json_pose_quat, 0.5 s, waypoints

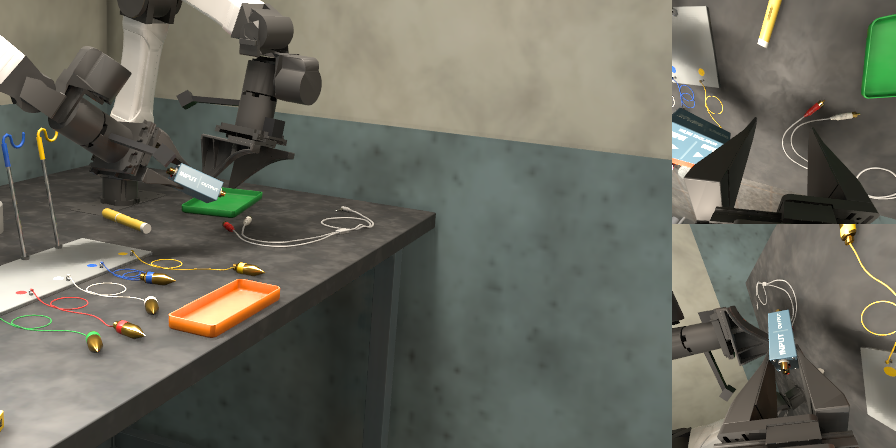R 333 78 124, 23 81 -54, -5 -54 -84, 30. L 319 214 92, -7 -22 -97, 14 96 -23, 68. Camera 1088 -1066 413, -39 89 -25, 91 41 6
{"right": {"position": [0.333, 0.078, 0.124], "rotation": [0.473, -0.873, 0.079, -0.090], "gripper": 0.030}, "left": {"position": [0.319, 0.214, 0.092], "rotation": [0.027, -0.073, -0.991, 0.113], "gripper": 0.068}}

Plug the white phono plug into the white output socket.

{"right": {"gripper": 0.020}, "left": {"position": [0.313, 0.272, 0.083], "rotation": [0.034, -0.366, -0.930, 0.012]}}
